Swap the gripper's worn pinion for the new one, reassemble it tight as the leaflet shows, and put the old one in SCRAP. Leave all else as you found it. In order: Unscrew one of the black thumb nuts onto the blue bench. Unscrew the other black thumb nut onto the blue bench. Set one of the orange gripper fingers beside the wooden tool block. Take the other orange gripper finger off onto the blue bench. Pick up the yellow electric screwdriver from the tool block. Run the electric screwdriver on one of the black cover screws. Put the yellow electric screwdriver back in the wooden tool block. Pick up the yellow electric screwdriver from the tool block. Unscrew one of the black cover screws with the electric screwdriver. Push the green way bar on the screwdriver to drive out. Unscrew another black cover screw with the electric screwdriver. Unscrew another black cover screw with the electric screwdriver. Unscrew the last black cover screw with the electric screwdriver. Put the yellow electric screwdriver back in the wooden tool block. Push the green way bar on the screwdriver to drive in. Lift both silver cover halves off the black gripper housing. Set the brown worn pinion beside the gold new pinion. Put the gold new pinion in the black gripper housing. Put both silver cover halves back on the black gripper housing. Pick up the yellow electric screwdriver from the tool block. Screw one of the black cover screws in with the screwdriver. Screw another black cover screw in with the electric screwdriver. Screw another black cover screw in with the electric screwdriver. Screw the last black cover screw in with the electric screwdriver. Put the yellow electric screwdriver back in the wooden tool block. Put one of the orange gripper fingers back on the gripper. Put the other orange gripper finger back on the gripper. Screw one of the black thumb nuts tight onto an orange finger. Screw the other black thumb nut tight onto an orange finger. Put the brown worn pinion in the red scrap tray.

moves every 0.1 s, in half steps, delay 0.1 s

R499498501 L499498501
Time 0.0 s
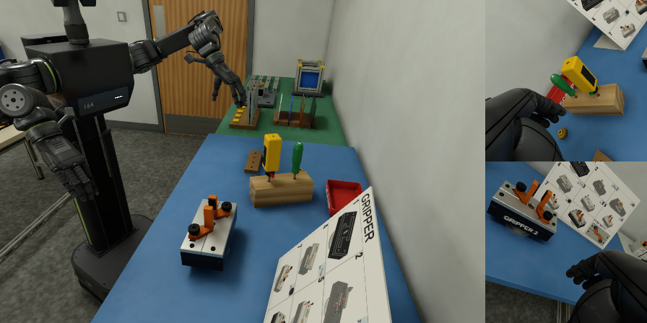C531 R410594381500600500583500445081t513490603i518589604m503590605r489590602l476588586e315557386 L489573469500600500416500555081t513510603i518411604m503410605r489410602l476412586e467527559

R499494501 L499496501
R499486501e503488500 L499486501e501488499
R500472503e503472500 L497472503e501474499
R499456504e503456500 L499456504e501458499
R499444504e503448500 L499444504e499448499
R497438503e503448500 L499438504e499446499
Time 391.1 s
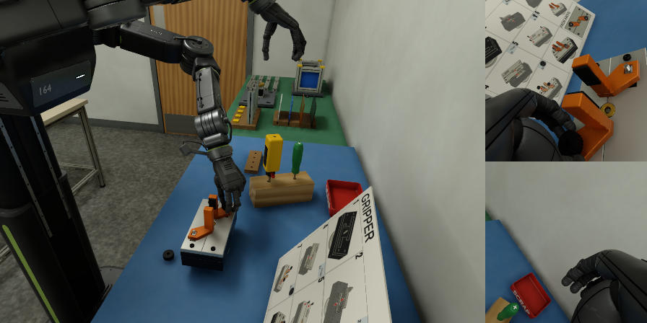C531 R524531433502600499599499512058t512504605i518575606m503575606r489575602l477577591e447499377 L492614391499600501440498580025t513477604i520439606m505439605r492467550l482467545e464541478

L501496496500370497500i500506500m500504500
L498496496500382497500m500504500e484534427
L497498497500454497500i500502500
L497500500501540499500t501493498i499502499e510478519
L497500503503602500500t502487497i499504499m500503499r500500497l501500498
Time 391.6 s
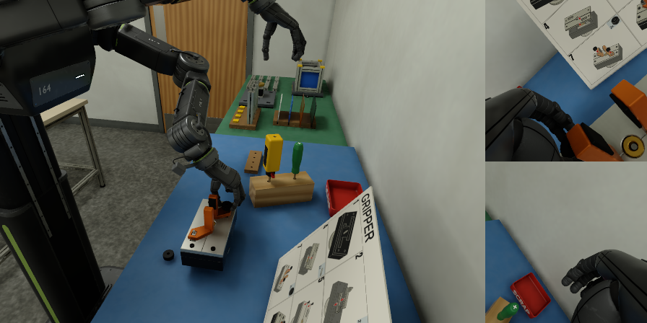C531 R524531432502600499599499512058t512504605i518574606m503575606r489575602l477577591e447499377 L492613390500600499403500523023t512478605i520443606m505442605r492466556l482467550e461550469

L498500506501622501500t502485496i499506498m500504498e519446551
L499500504499618501500i499507498m500505498
L500500503499606501500i499508498m500506498r500500498l501500498
L501498501497596500500t500488496r500500498
L501498501499588499500r500500498l500500498
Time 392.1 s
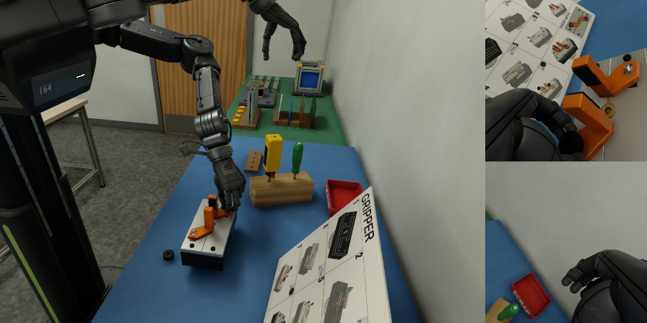C531 R524531433502600499599499512058t512504605i518574606m503575606r489575602l477577591e447499377 L492614391499600501453499588020t513475604i520442605m505442605r492466552l483467547e465540477

L503498500499584499500
L501496499497578500500r500500498l500500498
L499498499496556502500
hold
Lt499488496r499499498l500499499
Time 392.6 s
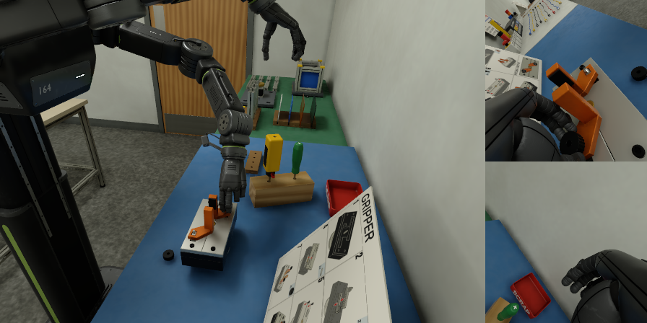C531 R524531433502600499599499512058t512504605i518574606m503575606r489575602l477577591e447499377 L493613391500600500506500600020t514475604i520443605m505442605r492466549l482467544e464542475

Lt498490497i499507498m500505498
Lt498492498i499505499m500503499
Lr500499499l500499499
L497498500500490500500t499494499i500503499m500502499
L497498500503464500500t500498500i500501500m500501500r500501500l500500501
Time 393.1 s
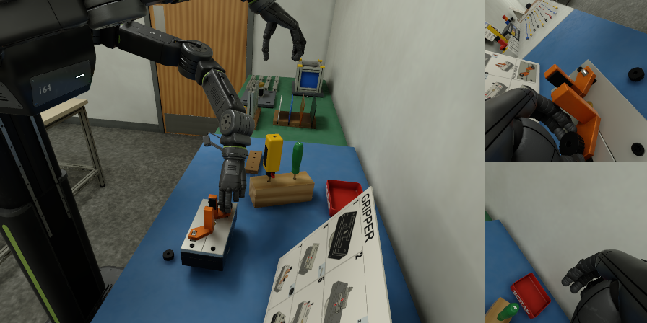C531 R524531433502600499599499512058t512504605i518574606m503575606r489575602l477577591e447499377 L493613391500600499508501600021t513476604i520443605m505442605r491465548l482466543e464543474

L497498500503438500500t501500500i500499500m500499500r500501501l500501501
L494500500500420500500t501501500i500499500m500499500e512460505
L493500499499412501500t501502500i500499500m500499500e497508519
L493498496497408500500
L497496497499398499500
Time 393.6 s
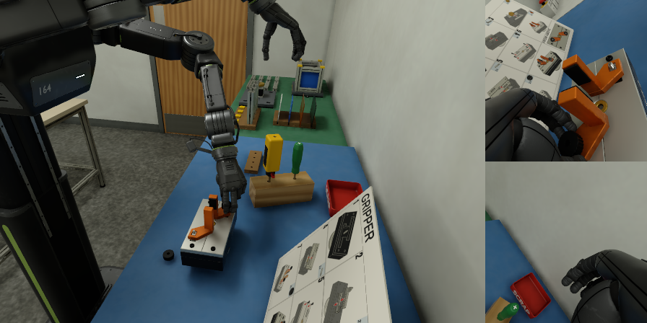C531 R524531433502600499599499512058t512504605i518574606m503575606r489575602l477577591e447499377 L492614391499600501459499591025t513478604i521441606m505440605r492466548l482466544e465537477

L500496497500384497500
L500496497500374497500t500499500i499502500r500500507l501501506
L500496497500368497500t500495499i499504499m500503499r500500506l501501505e479550428
L497498497500414497500t500489498i499506499m500505499r500500503l500500502e491518444
L497498497500498497500t501485496i499507498m500506498r500500498l500499498
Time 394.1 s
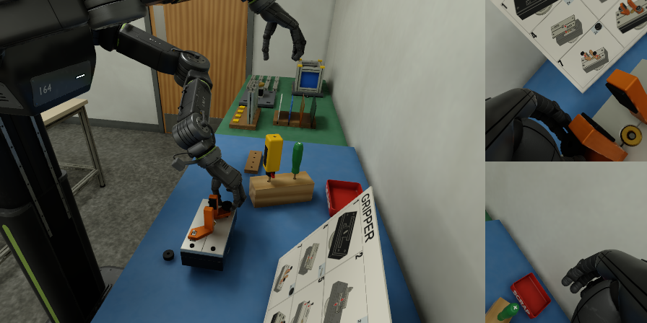C531 R524530433502600499599499512058t512504605i518574606m503575606r489575602l477577591e447499377 L493613390499600499404499526023t512477604i520442605m505441605r492466554l482468549e461550472

L499500501501576499500i499507498
L499500504501616499500t503488497m500505499r500500498l501499498e517456556
L499500504500624500500t502486496i499508498m500505499r500500498l501499498
L497500503500614500500r500500498
L499500501499604501500t500487496r500500498l500500498
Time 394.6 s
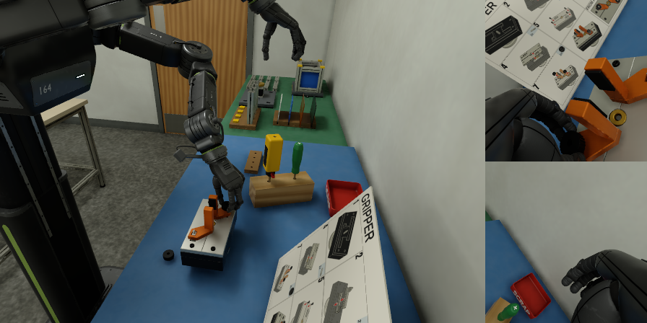C531 R524531433502600499599499512058t512504605i518574606m503575606r489575602l477577591e447499377 L492613391500600501434499575020t514475604i520443605m505443604r492466551l483466545e463544476

L501500501499594501500r500500498
L503498500499590499500
L500498500499586499500
L497498500497564500500m499506498r500499499l500499499
L496498499497536503500
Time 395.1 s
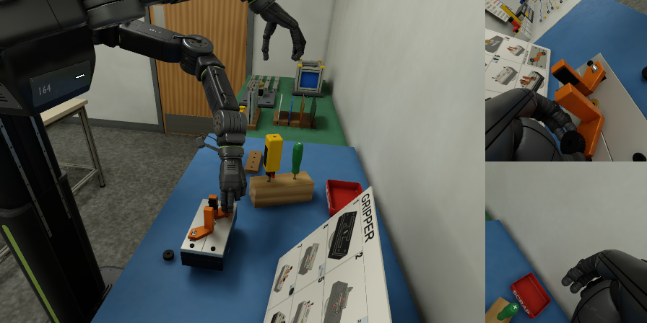C531 R524530433502600499599498512058t512504605i518574606m503575606r489575602l477577591e447499377 L493613391501600501498499600020t514475604i520442605m505442605r492466548l482466544e465540476

hold
Lt500492498i499507499m500503499r500499499
Li499506499
Lt500493498i499505499
L497500500500478500500t500497499i500502499m500501500
L497500500501450499500t500499500i500499500m500499500r500501500e512458505
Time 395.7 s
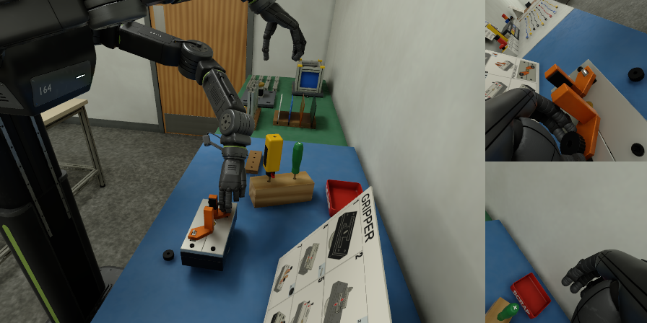C531 R524531433502600499599499512058t512504605i518574606m503575606r489575602l477577591e447499377 L493613391500600500507500600021t513476604i520443605m505443604r492465547l482465543e464543474

L497500500501426499500t500501500e516442500
L494500500500418500500i500498500m500498500e507470507
L491498498499412501500t501501500m500499500e493524517
L494496498497406500500
L500496497497394497500
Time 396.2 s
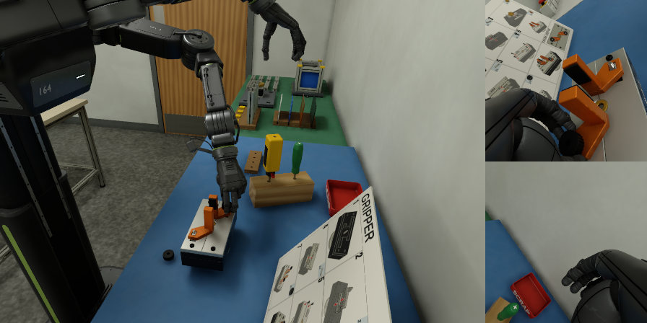C531 R524531433502600499599499512058t512504605i518574606m503575606r489575602l477577591e447499377 L492614391499600501453498588025t514478604i520440605m505440605r492465547l482465543e465540477

L501496499498380496500t499499500i500502500m501499500r500501508l500502507
L500496497500372497500i500505500e480556442
L498496496500378497500t499500500i499500500m501500500e484536424
L497498497500448497500t500494499i499502500m500503500
L499500499501532499500t502488497i499504499m499506499r500500498l500499498e508480515
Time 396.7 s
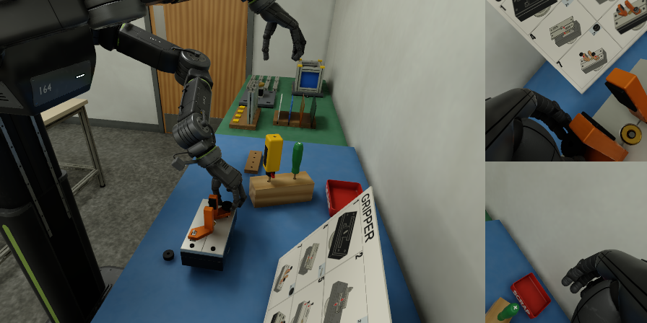C531 R524531433502600499599499512058t512504605i518574606m503575606r489575602l477577591e447499377 L493613391499600499404499528025t512478604i520442605m506439605r492467555l482467549e461550471

L497500503501598499500t502487497l501500498
L500500506500622500500t502487496i500505498m500505498l501499498e520446550
L499500504500618500500t500487496r500500498l501500498
L500498503500608500500t499487496i499507498m500506498r500500498
L500498500500598500500t498488497r500500498l500500498
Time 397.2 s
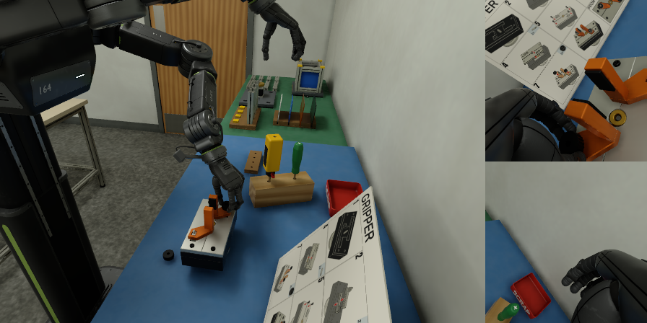C531 R524531433502600499599499512058t512504605i518574606m503575606r489575602l477577591e447499377 L492614391500600501439499579020t514475604i520442605m505442604r492467552l483466547e465539477

L503498500500590500500r500500498l500500498
L504496498497584500500
L501496499497580500500r500500498l500500498
L499498499496558502500
L499498499t498487496r499499498l500499499
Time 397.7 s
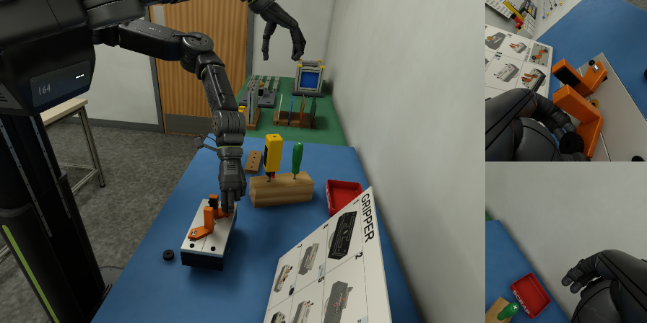C531 R524530433502600499599498512058t512504605i518574606m503575606r489575602l477577591e447499377 L493613391501600501494499600020t514475604i519443605m505442604r492467549l482466544e465539475

hold
hold
hold
L499498499500472500500t498490497i500505499m501504499r500499500
L499498499500442500500t499497499i500502500m500501500
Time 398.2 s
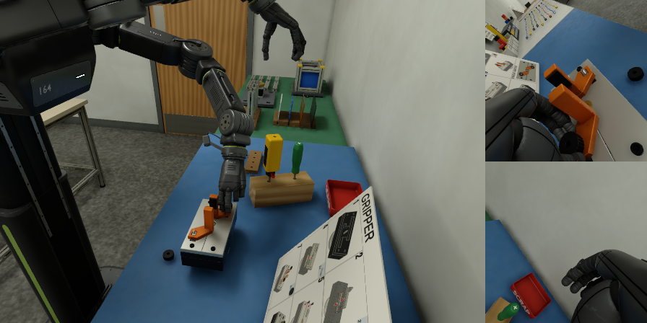C531 R524531433502600499599499512058t512504605i518574606m503575606r489575602l477577591e447499377 L493613391500600500508500600020t513475604i519443605m505442604r491466548l482466543e464542474

L497498500500422500500t500501500i500499500m500499500r500501500e512452508
L493500499500416500500t501501500i499499500r500501500e501492514
L494500498499410501500t501501500i499499500m500499500e490538518
L497498497499400499500
L501496499497388497500
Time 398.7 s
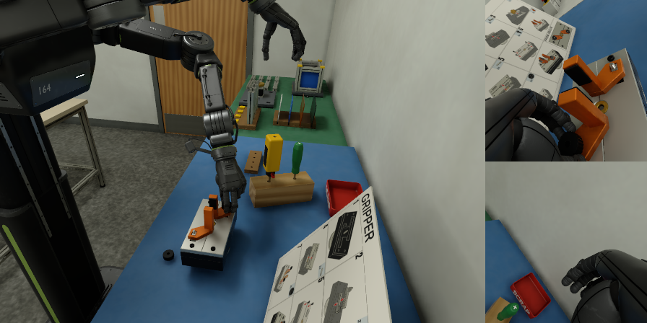C531 R524531433502600499599499512058t512504605i518574606m503575606r489575602l477577591e447499377 L492614391499600501457498590024t513477604i519441605m505440605r492466548l482466543e465539477

L500494497498376496500t499499500i501500500m500503500r500500508l500502507
L498496496500370497500i501499500m500504500e479552433
L496498496500394497500t499500500m500504500e487526430
L496498496501474499500t501495499i500502500m501500500r500499501l500500501
L497500500501556499500t501489497i499505499m500502499r500500498l500499498e512474529
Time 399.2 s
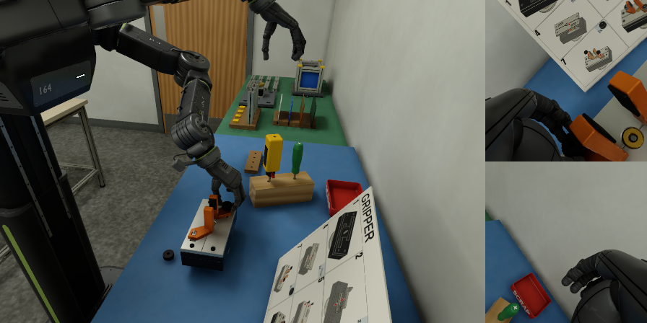C531 R524530433502600499599499512058t512504605i518574606m503575606r489575602l477577591e447499377 L493613391499600499403500524024t512478605i520440605m505443605r492466555l482468550e461550470

L497500503501608499500t502487496i499506499m500504498l501500498
L499500504500622500500t501487497i499505499m500505498r500500498l501499498
L497498503500616500500t500488497i499506499m500506498r500500498l501499498e518440524
L499498501499606501500r500500498
L501498501499596501500r500500498l500500498
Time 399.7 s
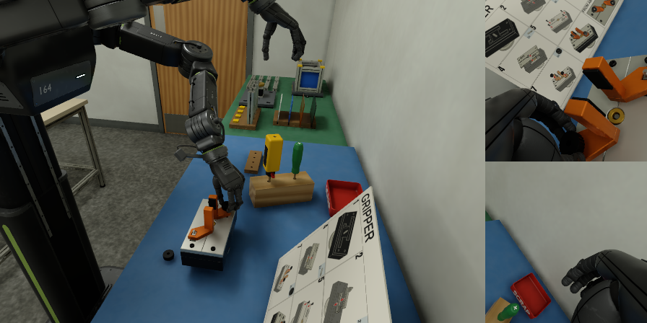C531 R524531433502600499599499512058t512504605i518574606m503575606r489575602l477577591e447499377 L492614391500600501436499577021t514475604i520442605m505442605r492466553l483466547e464542477

L503498500500588500500r500500498l500500498
L501496499499586499500
L499498499497574500500t498489497r500500498l500500498
L497498500496548502500
hold
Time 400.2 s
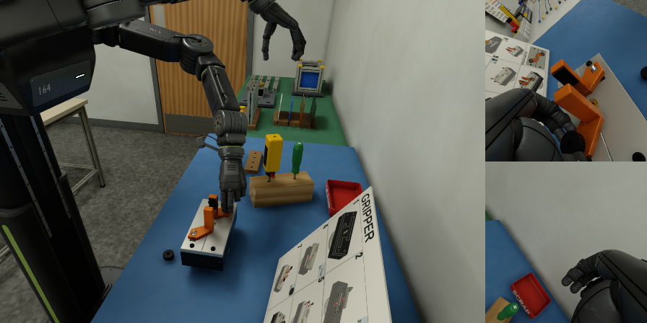C531 R524531433502600499599498512058t512504605i518574606m503575606r489575602l477577591e447499377 L493613391500600501498499600021t515475604i519442605m505443605r492466550l482466545e465540475

Lt496491497i500505498m500504498r500499498l500499499
Lt496490496i500506498m500505498
Lt496489496
L499498499500488500500t498494498i500504499m500503499
L499498499501460499500t500499500i499500500m500501500r500500501
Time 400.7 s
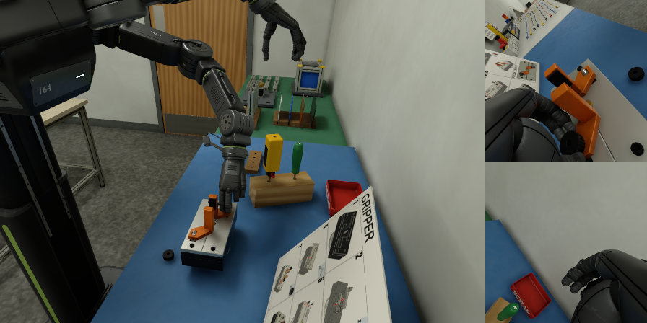C531 R524531433502600499599499512058t512504605i518574606m503575606r489575602l477577591e447499377 L493613391500600500507500600021t514475604i520442605m505443604r492465547l482465543e464543474

L497498500501434499500t501501500i499499500m500499500l500501500e513454506
L494498500500418500500t501501500i500498500m500498500e508470512
L491498498499412501500i500499500e494520519
L493498496497406500500e484554515
L497496497499394499500e480566498
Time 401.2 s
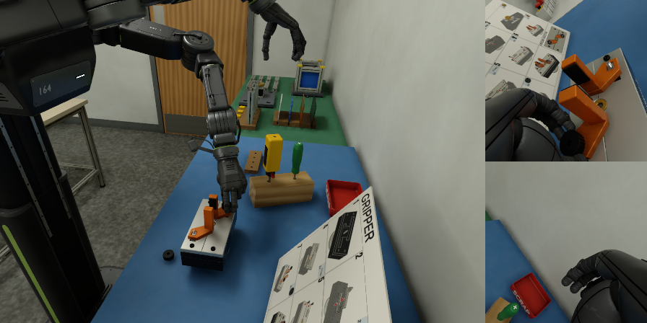C531 R524531433502600499599499512058t512504605i518574606m503575606r489575602l477577591e447499377 L492614391499600501463499593025t514477604i520440605m505440605r492465548l482466543e465538477

L500496497499380499500t498501501r500501504l501501504
L500496497500372497500t498499501i500503501m500504501r500501507l501501507
L498498496500370497500e480544426
L497498497500430497500t499500500i500504500m500504500e494512452
L497500497500516497500t501495499i500501499m500501499
